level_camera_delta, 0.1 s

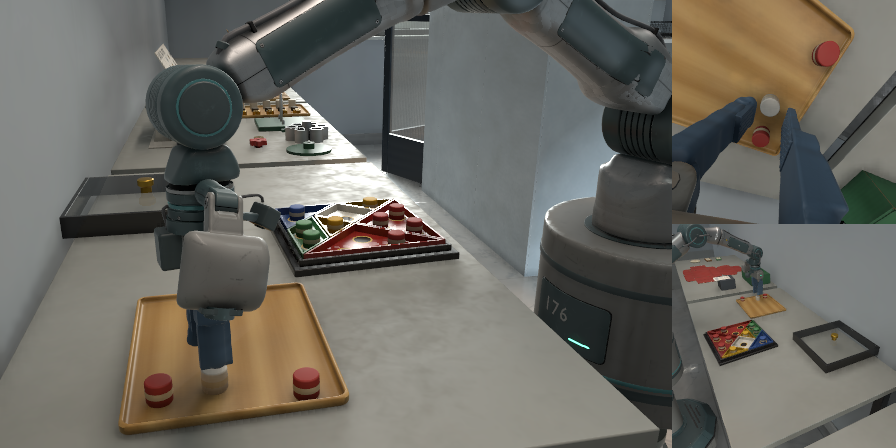R -124 336 560, 3 100 -8, 41 -8 -91, 35. Base. Camera 394, 0 33 94, 100 0 0

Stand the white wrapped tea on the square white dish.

R500503501 B500500500
